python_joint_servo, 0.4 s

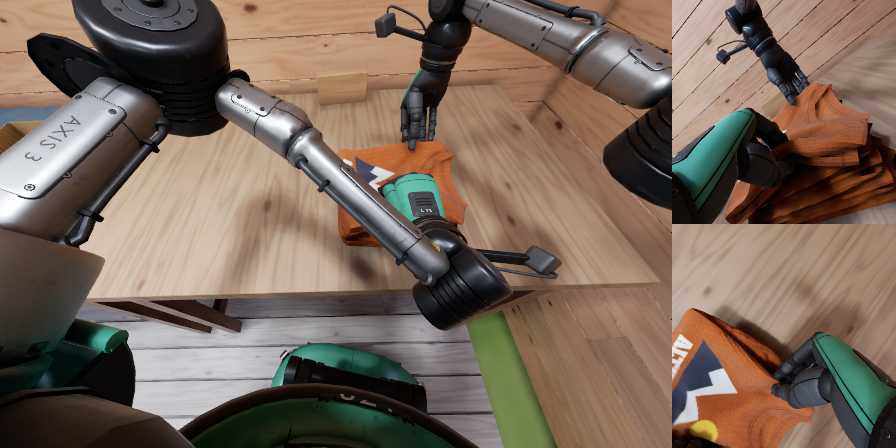R joints 102 9 -88 45 94 -94 25, 588 -49 903, -65 -9 -76, 73 19 -65, 1, tips 15 35 126, 22 51 126, 4 50 127, -13 48 122, -28 49 109. L joints 110 3 -111 122 37 -113 130, 428 -49 890, 48 10 -87, -85 -19 -49, 6, tips 16 -39 123, 21 -61 126, 4 -60 125, -12 -56 122, -28 -57 109. Torso joints 187. Base. Head 11 46. Camera 161 16 1219, 53 14 -84, 20 -98 -4
right.servo_j([1.785, 0.155, -1.534, 0.793, 1.635, -1.647, 0.430])
right.gripper.move(0.001)
right.move_thumb(0.015, 0.035, 0.126)
right.move_index(0.022, 0.051, 0.126)
right.move_middle(0.004, 0.050, 0.127)
right.move_ring(-0.013, 0.048, 0.122)
right.move_little(-0.028, 0.049, 0.109)
left.servo_j([1.923, 0.048, -1.942, 2.122, 0.647, -1.978, 2.268])
left.gripper.move(0.006)
left.move_thumb(0.016, -0.039, 0.123)
left.move_index(0.021, -0.061, 0.126)
left.move_middle(0.004, -0.060, 0.125)
left.move_ring(-0.012, -0.056, 0.122)
left.move_little(-0.028, -0.057, 0.109)
torso.move(0.187)
base.move(0.000, 0.000, 0.000)
head.move(0.200, 0.801)

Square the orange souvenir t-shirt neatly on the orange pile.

right.servo_j([1.784, 0.144, -1.534, 0.772, 1.637, -1.654, 0.420])
right.gripper.move(0.000)
right.move_thumb(0.017, 0.054, 0.119)
right.move_index(0.020, 0.041, 0.122)
right.move_middle(0.005, 0.043, 0.123)
right.move_little(-0.028, 0.050, 0.109)
left.servo_j([1.927, 0.049, -1.935, 2.123, 0.650, -1.980, 2.263])
left.gripper.move(0.014)
left.move_thumb(0.015, -0.029, 0.124)
left.move_index(0.021, -0.065, 0.125)
left.move_middle(0.004, -0.066, 0.125)
left.move_ring(-0.013, -0.067, 0.122)
left.move_little(-0.029, -0.067, 0.109)
